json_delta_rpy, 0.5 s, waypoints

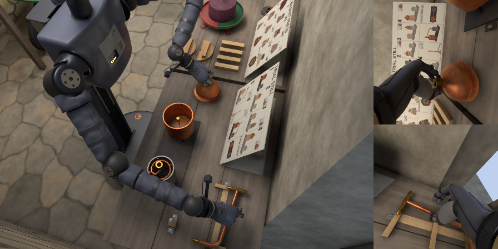R 700 -341 69, 12 30 -94, 99 -3 12, 32, tips 15 24 125, 24 70 125, 7 70 125, -10 40 66, -22 39 60. L 427 201 108, 31 46 -83, -83 56 0, 21, tips 15 -27 124, 24 -64 126, 7 -63 125, -10 -41 61, -21 -40 55. Base. Camera 680 -607 1217, -21 43 -88, 94 34 -6

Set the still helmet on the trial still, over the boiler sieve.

{"right": {"position": {"x": -0.2, "y": -0.1, "z": 0.2}, "thumb": {"thumb_x": -0.1, "thumb_y": -0.1, "thumb_z": 0.3}, "index": {"index_x": 0.0, "index_y": 0.3, "index_z": 0.6}, "middle": {"middle_x": 0.0, "middle_y": 0.0, "middle_z": -0.3}, "ring": {"ring_x": 0.0, "ring_y": 0.4, "ring_z": 0.1}, "little": {"little_x": 0.2, "little_y": 0.5, "little_z": -0.1}}, "left": {"position": {"x": 0.9, "y": -2.5, "z": 22.2}, "rotation": {"roll": 0.0, "pitch": 0.1, "yaw": -0.5}, "grip": 0.06, "thumb": {"thumb_x": 1.7, "thumb_y": -18.1, "thumb_z": -4.8}, "index": {"index_x": -1.7, "index_y": 10.0, "index_z": -2.8}, "middle": {"middle_x": -0.9, "middle_y": 8.0, "middle_z": -3.0}, "ring": {"ring_x": 0.0, "ring_y": -0.9, "ring_z": -3.7}, "little": {"little_x": -0.3, "little_y": -0.9, "little_z": -3.3}}, "base": {"forward": 0.2, "left": 0.0, "turn_left": 0.0}}
